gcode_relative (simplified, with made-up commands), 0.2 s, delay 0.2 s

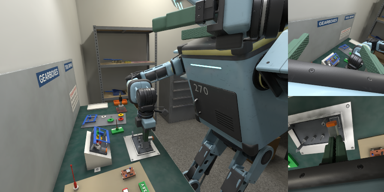R 383 -63 80, 0 -10 -100, 0 100 -10, 3. L 403 201 499, 56 -83 -7, -83 -55 -6, 110. Base. Camera 560 470 460, -30 -91 -30, -95 32 -2

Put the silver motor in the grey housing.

T1 G91 G1 X4.2 Y-2.8 Z-16.7 A-0.9 B-0.3 C-0.7 S0.0
